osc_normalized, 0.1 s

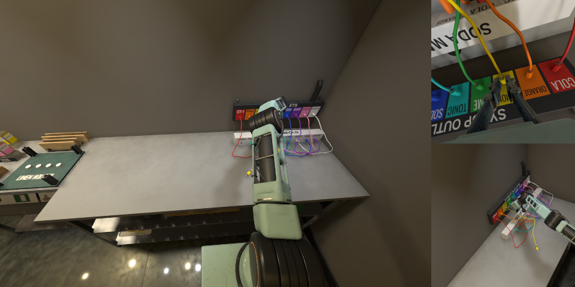R 852 -251 184, 70 1 -71, -1 100 0, 14. Base. Head -4 44. Camera -2 130 755, 72 -5 -69, -7 -100 0

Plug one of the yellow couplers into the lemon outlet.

[0.018, -0.003, 0.002, 0.000, -0.019, -0.004, 1.00, 0.000, 0.000, 0.000, 0.000, 0.000]
